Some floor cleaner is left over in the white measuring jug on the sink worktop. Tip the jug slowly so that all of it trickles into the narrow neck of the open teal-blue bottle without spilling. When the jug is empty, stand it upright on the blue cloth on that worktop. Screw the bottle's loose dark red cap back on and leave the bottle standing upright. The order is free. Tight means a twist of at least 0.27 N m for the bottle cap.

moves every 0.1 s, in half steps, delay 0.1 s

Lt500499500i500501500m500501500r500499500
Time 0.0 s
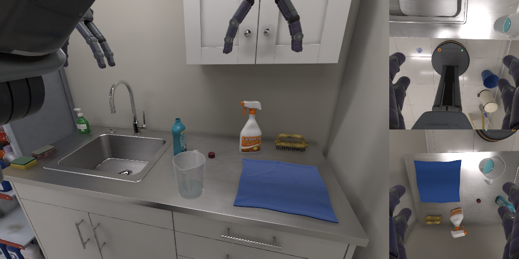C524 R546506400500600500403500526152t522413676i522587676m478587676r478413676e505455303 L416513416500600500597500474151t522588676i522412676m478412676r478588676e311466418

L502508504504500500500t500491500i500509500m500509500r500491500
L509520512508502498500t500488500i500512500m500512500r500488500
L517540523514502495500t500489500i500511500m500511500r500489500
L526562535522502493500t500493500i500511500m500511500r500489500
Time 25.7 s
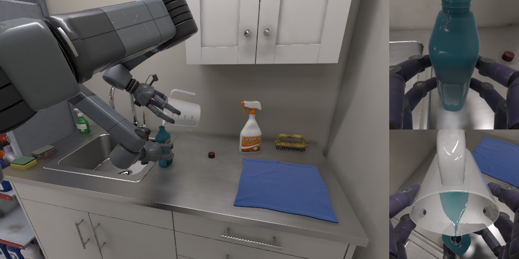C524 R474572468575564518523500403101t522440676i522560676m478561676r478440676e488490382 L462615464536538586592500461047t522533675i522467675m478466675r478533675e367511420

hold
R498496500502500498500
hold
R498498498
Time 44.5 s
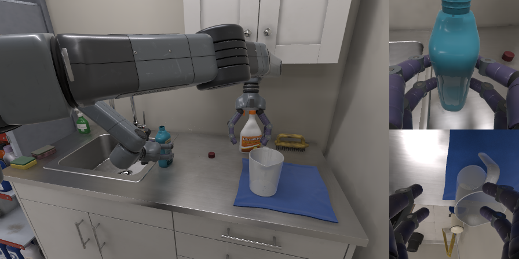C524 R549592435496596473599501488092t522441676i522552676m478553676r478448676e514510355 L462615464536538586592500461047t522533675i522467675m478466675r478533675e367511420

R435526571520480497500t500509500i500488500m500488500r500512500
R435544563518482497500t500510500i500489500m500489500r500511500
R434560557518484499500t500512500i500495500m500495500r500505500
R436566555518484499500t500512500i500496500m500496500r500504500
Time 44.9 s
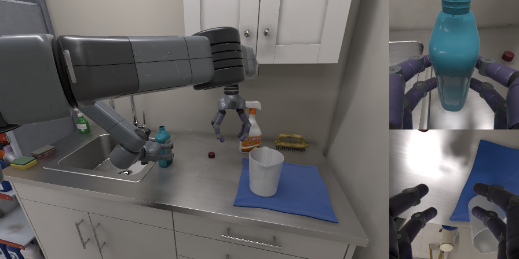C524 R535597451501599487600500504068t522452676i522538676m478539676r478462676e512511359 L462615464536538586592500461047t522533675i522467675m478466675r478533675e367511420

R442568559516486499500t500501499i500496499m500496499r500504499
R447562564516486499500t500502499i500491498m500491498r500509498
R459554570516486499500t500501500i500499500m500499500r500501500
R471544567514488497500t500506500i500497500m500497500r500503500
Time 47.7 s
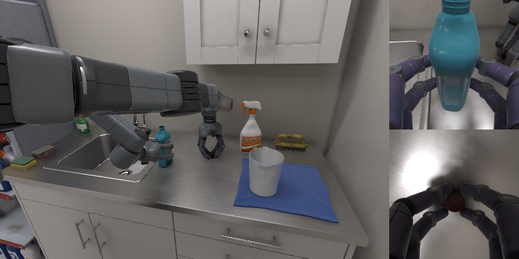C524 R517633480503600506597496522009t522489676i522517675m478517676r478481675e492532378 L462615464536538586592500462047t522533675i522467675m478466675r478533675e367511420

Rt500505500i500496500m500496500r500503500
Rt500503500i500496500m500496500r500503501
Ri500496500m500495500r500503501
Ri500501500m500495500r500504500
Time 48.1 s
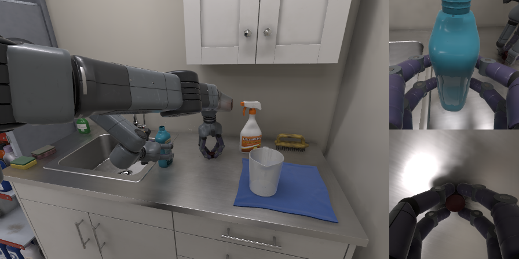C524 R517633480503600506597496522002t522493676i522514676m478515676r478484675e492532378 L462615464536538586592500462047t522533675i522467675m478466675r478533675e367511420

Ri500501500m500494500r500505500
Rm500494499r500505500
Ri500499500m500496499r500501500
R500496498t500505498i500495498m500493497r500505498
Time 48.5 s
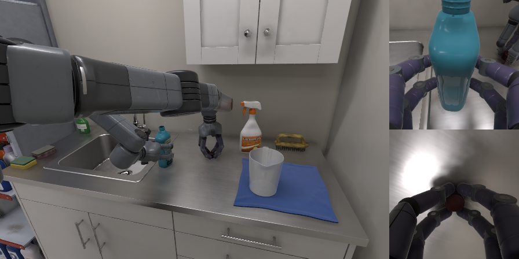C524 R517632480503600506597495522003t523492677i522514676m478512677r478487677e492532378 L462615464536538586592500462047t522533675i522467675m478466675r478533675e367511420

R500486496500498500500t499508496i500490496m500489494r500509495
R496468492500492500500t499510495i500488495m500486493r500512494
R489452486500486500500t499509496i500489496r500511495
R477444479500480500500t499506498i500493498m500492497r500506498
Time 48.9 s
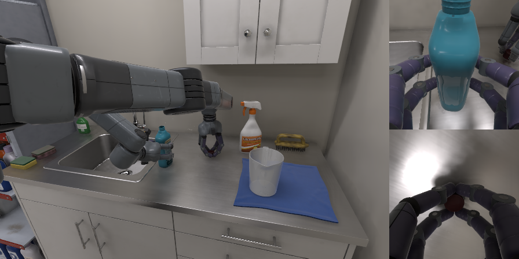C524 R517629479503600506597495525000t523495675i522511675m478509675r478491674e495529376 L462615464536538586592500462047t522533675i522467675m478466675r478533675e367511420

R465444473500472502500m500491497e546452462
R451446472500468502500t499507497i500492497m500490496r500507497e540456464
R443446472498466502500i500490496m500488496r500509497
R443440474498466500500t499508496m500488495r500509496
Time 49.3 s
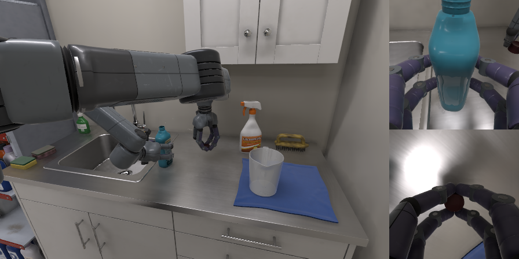C524 R510617474502600508590495543000t523495676i522511675m478509675r478490675e505519367 L462615464536538586592500462047t522533675i522467675m478466675r478533675e367511420

R447428478498470500500r500510496
R449416480498472502500i500490496
R451408482498474502500
R455406482498474502500
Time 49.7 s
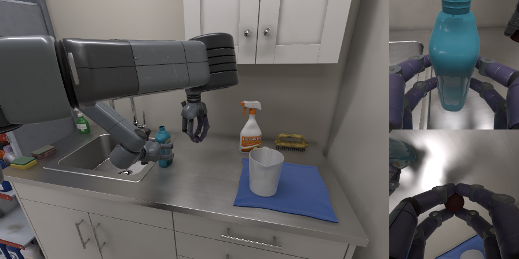C524 R498602469501600508578495563000t523495676i522511675m478509676r478491675e511512361 L462615464536538586592500462047t522533675i522467675m478466675r478533675e367511420

R453406482498474500500
R449416480498474500500
R443428478498472500500e502470494
R439450477498472502500e500476498
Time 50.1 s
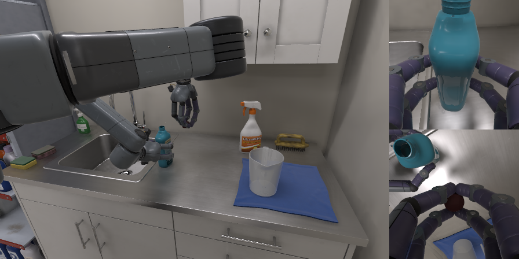C524 R488583464499600508564494577000t523495676i522511675m478509676r478491675e513505357 L462615464536538586592500462047t522533675i522467675m478466675r478533675e367511420

R437470477498474502500
R449486480498480500500
R467494487498486500500
R484498495
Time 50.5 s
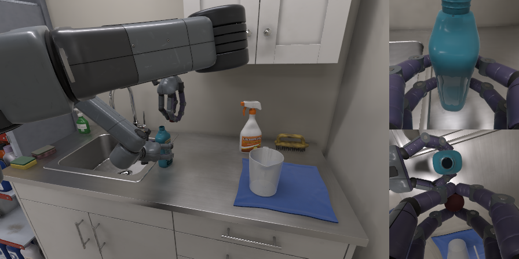C524 R475575459498600507548495587000t523495676i522511675m478509676r478491675e514501356 L462615464536538586592500462047t522533675i522467675m478466675r478533675e367511420

hold
hold
hold
R488502507
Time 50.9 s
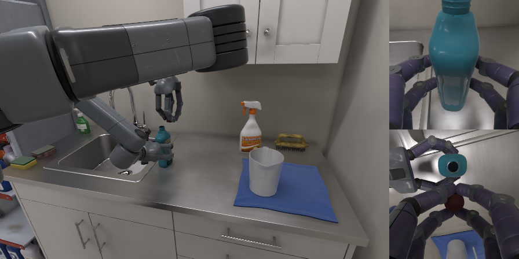C524 R473575459497600506546496589000t523495676i522511675m478509676r478491675e513501356 L462615464536538586592500462047t522533675i522467675m478466675r478533675e367511420

R473506513498498500500
R457512524
R449518530
R457524524500500498500
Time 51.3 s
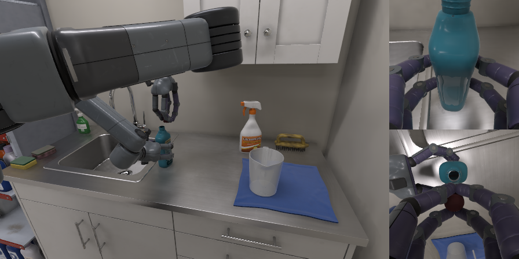C524 R467577462497600505545497589000t523495676i522511675m478509676r478491675e509502363 L462615464536538586592500462047t522533675i522467675m478466675r478533675e367511420

R473528513
R488524505
R498518500
R500512500
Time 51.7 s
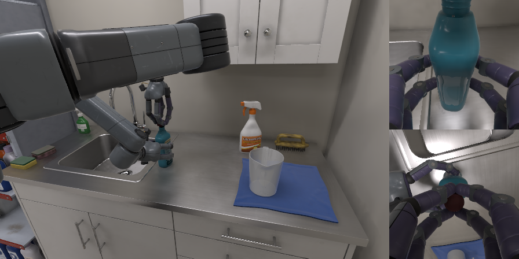C524 R461582465498600505545497589000t523495676i522511675m478509676r478491675e507504366 L462615464536538586592500462047t522533675i522467675m478466675r478533675e367511420

R500512500
R502506498
R504504496
R506504496
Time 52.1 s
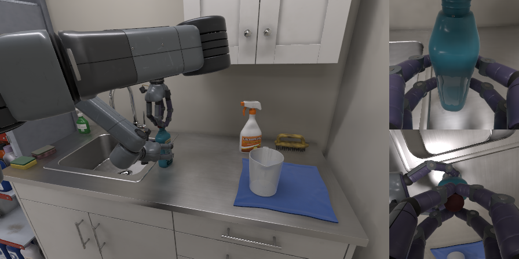C524 R462584465498600505545496589000t523495676i522511675m478509675r478491675e507505366 L462615464536538586592500461047t522533675i522467675m478466675r478533675e367511420

R508506496
R504506498
R498504500
R496502500t499505498i500493498m500492497r500506498
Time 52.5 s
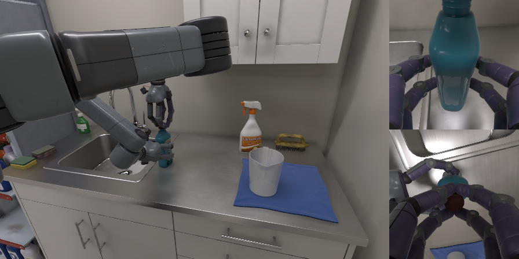C524 R463585465498600505545496589000t523495676i522511675m478509675r478491675e507505366 L462615464536538586592500461047t522533675i522467675m478466675r478533675e367511420

R496502500
hold
R500500500t499506497i500493497
hold
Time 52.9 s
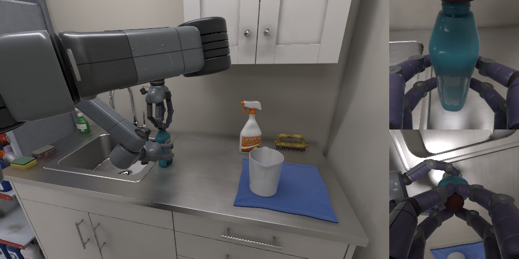C524 R462585465498600505545496589000t523495676i522511676m478509676r478490675e507505366 L462615464536538586592500462046t522533675i522467675m478466675r478533675e367511420

hold
hold
hold
hold
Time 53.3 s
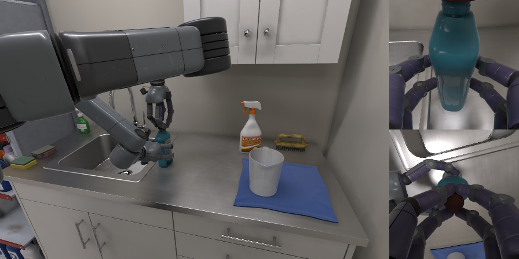C524 R462585465498600505545496589000t523495676i522511675m478509676r478490675e507505366 L462615464536538586592500462047t522533675i522467675m478466675r478533675e367511420

hold
R500502500
R500506500
R500510498
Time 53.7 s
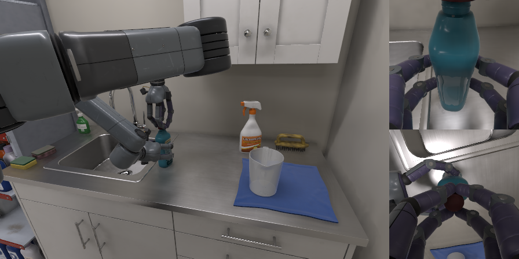C524 R462586465498600505545496589000t523495676i522511675m478509676r478490675e507505366 L462615464536538586592500462047t522533675i522467675m478466675r478533675e367511420

R498508498498500500500
R498504500494500498500
R498504502490508496500t499507497i500492497m500490496r500508497
R498504502492544496500i500491496m500489495r500509496e487492515
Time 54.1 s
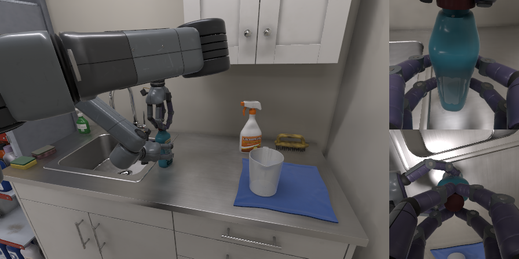C524 R462587465498600503545498589000t523495676i522511675m478509676r478490675e506506367 L462615464536538586592500462047t522533675i522467675m478466675r478533675e367511420

R498504500498580498500t499508497i500489496m500488495r500510496
R500504500500598500500
R500506500500602500500t499508496i500490496
R500506500498602500500e494494506
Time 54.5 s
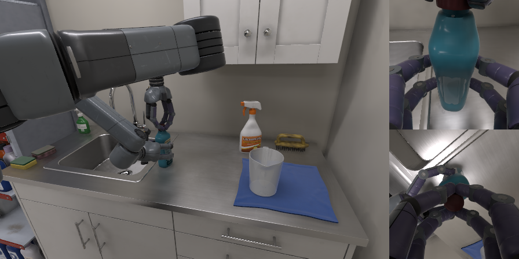C524 R462587465500600501582500557000t523495676i522510675m478509676r478491675e505505369 L462615464536538585592500461047t522533675i522467675m478466675r478533675e367511420

R498504500498602500500
R498504502500602500500
R500504502500602500500
R500504502500602500500
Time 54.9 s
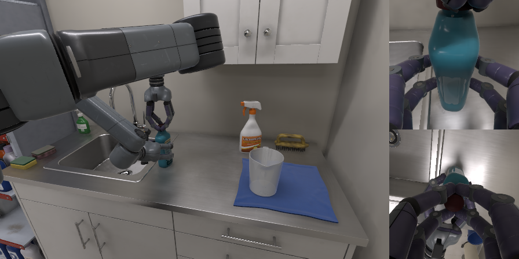C524 R462587465500600500599500484000t523495675i522510675m478509676r478491675e504504369 L462615464536538585592500461047t522533675i522467675m478466675r478533675e367511420

R500504502500602500500
R500504502500602500500e496492504
R500504502500602500500
R500504502500602500500
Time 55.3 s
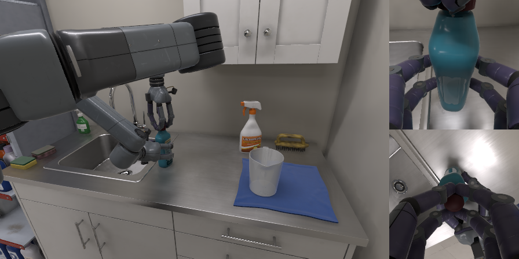C524 R462587465500600500552500415000t523495675i522510675m478509676r478491675e504502370 L462615464536538585592500461047t522533675i522467675m478466675r478533675e367511420

R502504500500602500500
R502504500500602500500
R502504502500602500500e500494498
R502504502500602500500
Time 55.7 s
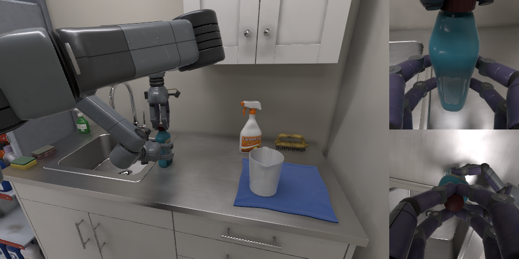C524 R462587465500600500488500401000t523495675i522510675m478509676r478491675e504502370 L462615464536538585592500461047t522533675i522467675m478466675r478533675e367511420

R502504502500602500500
R502504500500602500500
R502504500502602500500e500494500
R502504500502602500500
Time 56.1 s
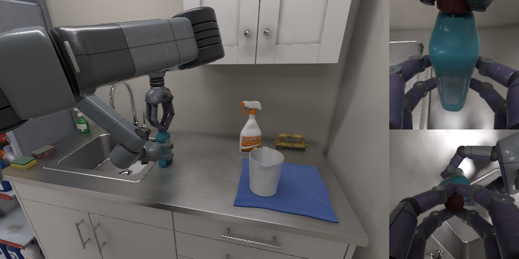C524 R462587465500600500423500437000t523495675i522510675m478509676r478491675e503501370 L462615464536538585592500461047t522533675i522467675m478466675r478533675e367511420

R502504500500602500500
R502504500500598500500e498492500
R502504500500564500500
R502504500500524500500
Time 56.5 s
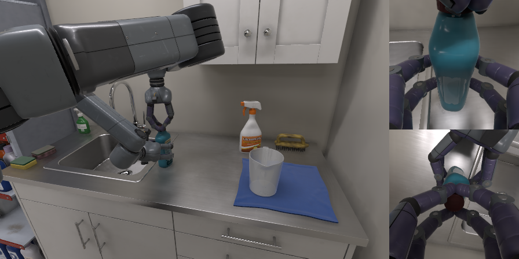C524 R462587465500600500400500506000t523495675i522510675m478509676r478491675e503499370 L462615464536538586592500461046t522533675i522467675m478466675r478533675e367511420

hold
hold
Rt499506497i500491496m500490495r500508496
Rt499498499i500499499m500498498r500500499
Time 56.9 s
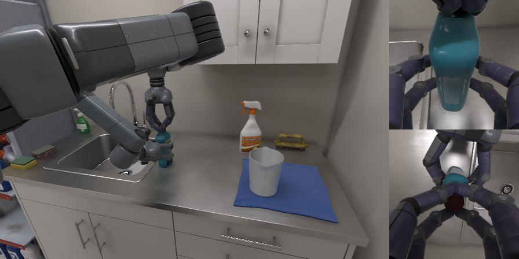C524 R462587465500600500401500517000t523495675i522510675m478509676r478491675e503499370 L462615464536538585592500461046t522533675i522467675m478466675r478533675e367511420

Rt499487500i500508500m500509499r500490500
Rt499484501i500512501m500513501r500487501
Rt499483502i500513502m500514502r500486502
Ri500511502m500510501r500493501
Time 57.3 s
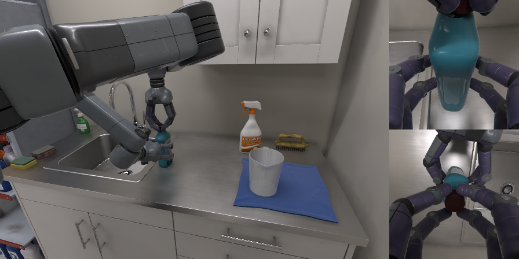C524 R463588465500600500401500517018t523481676i522518675m478518675r478481675e503499370 L462615464536538586592500461046t522533675i522467675m478466675r478533675e367511420

Rt500498500i500503501m500503500
hold
R498500500500482500500i500498500m500499500
R498500500500444500500
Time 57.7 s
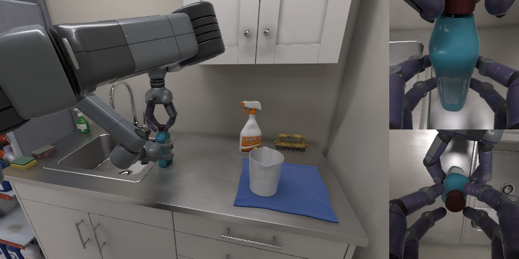C524 R463588465500600500401500515028t522477676i522524676m478524676r478477676e503499370 L462615464536538586592500461046t522533675i522467675m478466675r478533675e367511420

R498498500500414500500
R500498500500402500500
R500500498500402500500
R500500498500402500500e502502498
